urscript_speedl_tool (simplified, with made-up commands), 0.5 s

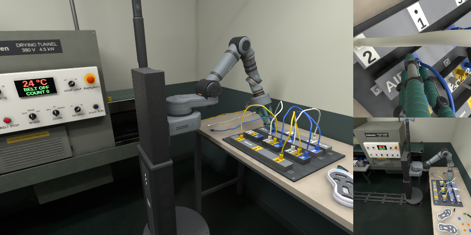R 534 469 1057, 29 90 -33, 59 -44 -68, 23. Base. Camera 1385, -2 34 94, 100 5 0

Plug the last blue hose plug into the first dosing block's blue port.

speedl(in_tool([0.001, 0.001, -0.034, 0.02, -0.02, -0.01]), a=5)
rq_move(208)
set_base([0.000, 0.000, 0.000])
